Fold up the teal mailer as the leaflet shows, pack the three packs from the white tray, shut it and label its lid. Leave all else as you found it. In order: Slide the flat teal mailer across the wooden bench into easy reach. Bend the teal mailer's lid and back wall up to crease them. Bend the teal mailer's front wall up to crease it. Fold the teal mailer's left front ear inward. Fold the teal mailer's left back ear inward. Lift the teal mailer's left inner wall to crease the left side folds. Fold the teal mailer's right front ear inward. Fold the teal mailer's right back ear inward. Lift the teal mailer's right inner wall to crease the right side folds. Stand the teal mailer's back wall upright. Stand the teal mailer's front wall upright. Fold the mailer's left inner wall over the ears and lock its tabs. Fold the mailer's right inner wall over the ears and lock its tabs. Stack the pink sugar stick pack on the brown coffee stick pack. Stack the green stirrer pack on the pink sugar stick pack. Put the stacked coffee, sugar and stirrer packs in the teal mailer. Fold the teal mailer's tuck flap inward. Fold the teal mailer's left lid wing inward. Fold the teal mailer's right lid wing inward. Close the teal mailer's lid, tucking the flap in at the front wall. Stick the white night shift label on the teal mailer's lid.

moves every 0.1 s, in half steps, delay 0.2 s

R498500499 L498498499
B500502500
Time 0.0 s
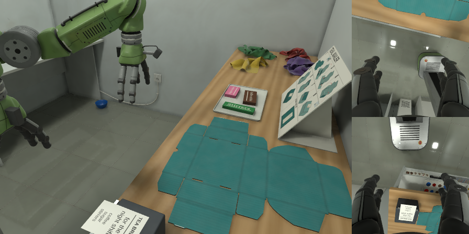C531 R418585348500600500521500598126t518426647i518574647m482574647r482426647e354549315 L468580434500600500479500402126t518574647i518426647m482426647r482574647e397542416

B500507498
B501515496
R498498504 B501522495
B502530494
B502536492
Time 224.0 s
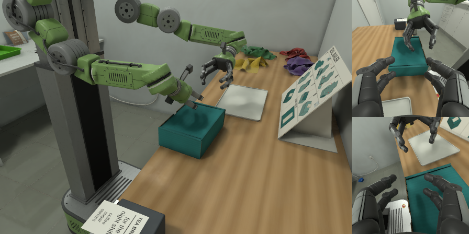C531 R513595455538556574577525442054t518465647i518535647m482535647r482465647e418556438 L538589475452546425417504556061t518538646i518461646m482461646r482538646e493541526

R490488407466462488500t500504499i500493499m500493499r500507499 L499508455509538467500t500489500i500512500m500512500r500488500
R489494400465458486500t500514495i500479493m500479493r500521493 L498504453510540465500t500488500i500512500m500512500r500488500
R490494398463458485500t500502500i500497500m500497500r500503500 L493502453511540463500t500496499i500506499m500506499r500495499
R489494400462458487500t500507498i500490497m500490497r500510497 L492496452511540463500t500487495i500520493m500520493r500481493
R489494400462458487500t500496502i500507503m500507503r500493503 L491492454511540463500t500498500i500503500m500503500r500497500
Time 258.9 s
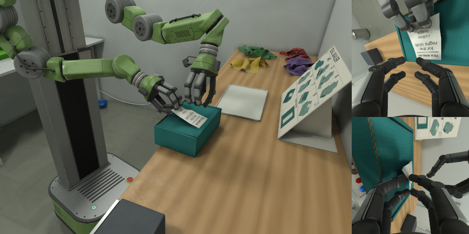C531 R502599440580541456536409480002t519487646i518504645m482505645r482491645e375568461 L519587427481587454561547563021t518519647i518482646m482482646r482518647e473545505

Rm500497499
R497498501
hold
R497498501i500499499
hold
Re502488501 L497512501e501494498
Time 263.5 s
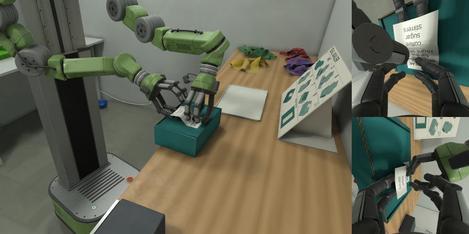C531 R504597439580541456536409481060t518462647i518537647m482538647r482462646e377566461 L519603427477587456559548565019t519517646i518482646m482482646r482518647e474546504

R501496498
R501494498
Rr500501500 Lt499511503
hold
R499498502t500501499r500502500
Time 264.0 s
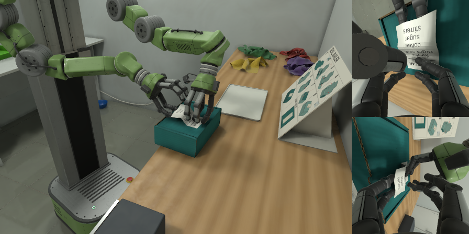C531 R504596438580541456536409480060t518461647i518537647m482538647r482458647e377566461 L519603427477587456559548565019t519517646i518482646m482482646r482518647e474546504

Rr500502500
R500498500r500502500 Lt500511503
Rr500503500
hold
hold
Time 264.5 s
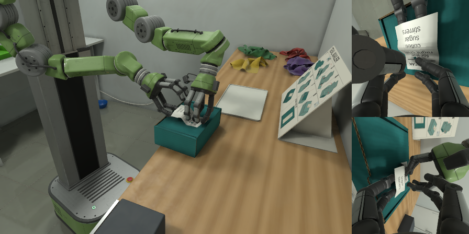C531 R504596438580541456536409481059t518462646i518537647m482538647r482460647e377566461 L519603427477587456559548565019t518517646i518482646m482482646r482518647e474546504

Rr500502500
R496500503
R493500506r500501499
R489502506
R489502506
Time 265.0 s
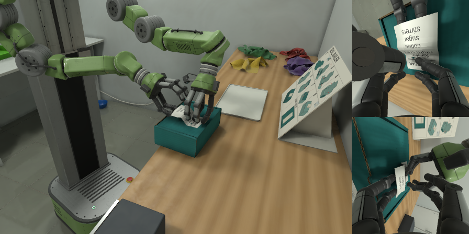C531 R504596439580541456536409480059t518462646i518537647m482538647r482463647e377566461 L519603427477587456559548565019t518517646i518482646m482482646r482518647e474546504

R486500507
R485500508r500499500
R485500508
hold
hold
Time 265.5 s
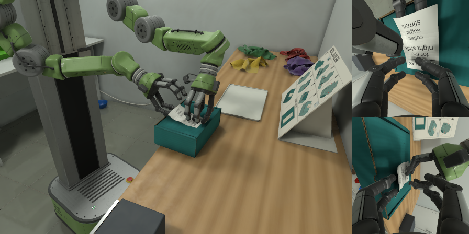C531 R502596440580540456535408481059t518462646i518537647m482538647r482462647e375566461 L519603427477587456559548565019t519517646i518482646m482482646r482518647e474546504

hold
hold
R496500498506490505500 L499506502
R499500497514478509500
R499496497516472508500
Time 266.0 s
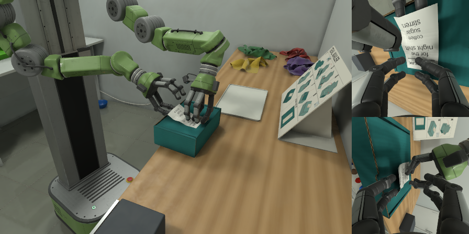C531 R501596441581542459537409480059t518462646i518537647m482538647r482462647e373566461 L519603427477587456559548565019t519517646i518482646m482482646r482518647e474546504

R500496496516472508500
R500496496515472509500
R499496497515472511500 Lt499510503
R501498498514472513500
R501498498514472513500
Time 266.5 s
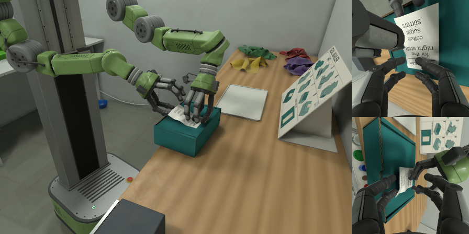C531 R501596440584552484548415478059t518462646i518537647m482538647r482462646e372563461 L519603427477587456559548565019t519517646i518482646m482482646r482518647e474546504

R503498499511474514500
R502498501511474514500r500499501
R502498501511474514500
R502500501508474515500
R502500501506474516500
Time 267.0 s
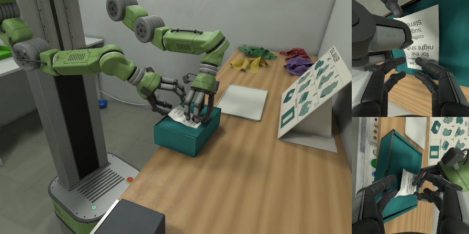C531 R501596441578562509563424483059t518462646i518537647m482538647r482461647e378561459 L519603427477587456559548565019t518517646i518482646m482482646r482518647e474546504

R502500501506476516500r500501500
R500500500504484511500
R496498503r500501500 Lt500510503
R494500504 Lt500510503
R494500504
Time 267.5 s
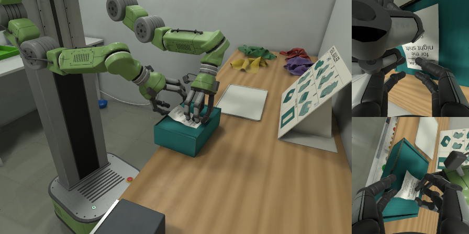C531 R501596441567570526573432492059t518462646i518537647m482538647r482462647e388558455 L519603427477587456559548565019t518517646i518482646m482482646r482518647e474546504

R494500504r500499499
R494498504
R495498502
Rr500499500
Lt500509503
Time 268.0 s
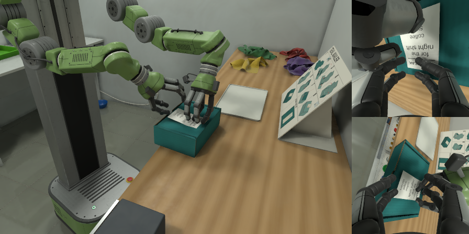C531 R499596442567569526573432492059t518462646i518537647m482538647r482463646e387558455 L519603427477587456559548565019t519517646i518482646m482482646r482518647e474546504

hold
hold
hold
R486496496
R471494491
R457488482 Lt499510503
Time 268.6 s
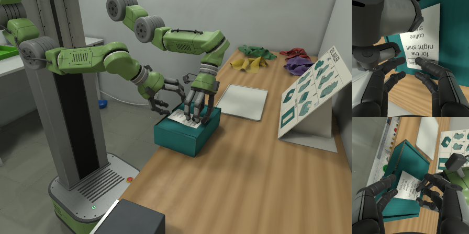C531 R499596442567570526573432492059t518462646i518537647m482538647r482462646e387558455 L519603427477587456559548565019t519517646i518482646m482482646r482518647e474546504

R451484473
R452474456 L496500503
R457468440 L496492503501500503500
R461462431 L493488506507500512500
R465460428 L487488509513502524500t500505502
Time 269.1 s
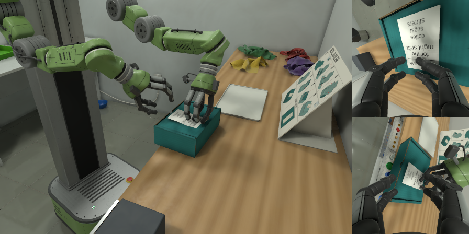C531 R487590432567569526573432492059t518462646i518537647m482538647r482462646e380557456 L518602427477587456558548565022t518521648i518482646m482482646r482518647e474546504

R464458426 L484496510511502518500t501500500
R466460431 L487504509t501494498
R476476458 L490512507t500493498
L494514504
Lt500497499
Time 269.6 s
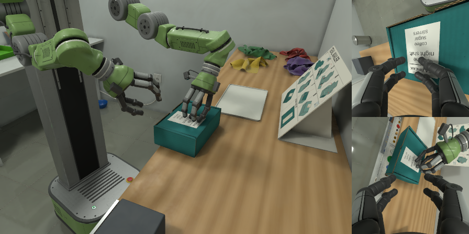C531 R479581415567569526573432492059t518462646i518537647m482538647r482462646e383554452 L516602429466586463553550568024t519522648i518482646m482482646r482518647e478542502

L499506502498500499500
L496506503493500490500
L494504504491500482500r500502501
L494502504492500485500r500503501
L495500502t500503501
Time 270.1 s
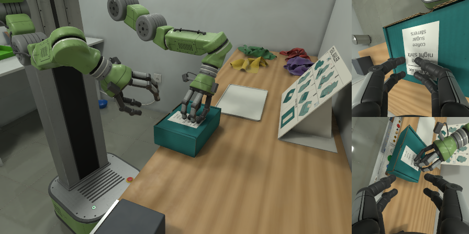C531 R479581415567570526573432492059t518462646i518537647m482538647r482462646e383553451 L515603429472587459557549566017t518515645i518482646m482482646r482516646e474546505

L497492501t500504501r500501500
L494486504501500503500t500504502
L473484516506500511500
L452488528509500518500t500500501
L456498524507500514500t500499499
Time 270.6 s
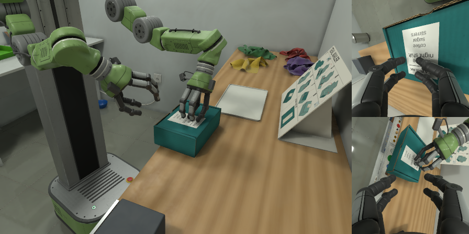C531 R479581414567570526573433492059t518462646i518537647m482538647r482462646e383553451 L514602430473587459557549566021t518519647i518482646m482482646r482518647e472547506

L474508514
L490514507
L497516501
L500510500
L497506501499500497500
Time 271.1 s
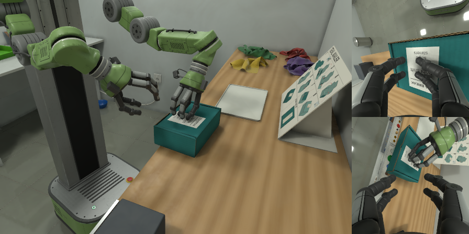C531 R479581415567570526573432492059t518462646i518537647m482538647r482462646e383553451 L507603434466586462553551568020t518518646i518482646m482482646r482518647e469548508

L494504504495500491500
L494504504491500482500t500501501
L494502504r500503501
L495500502496500494500t500503502
L497494501r500501500
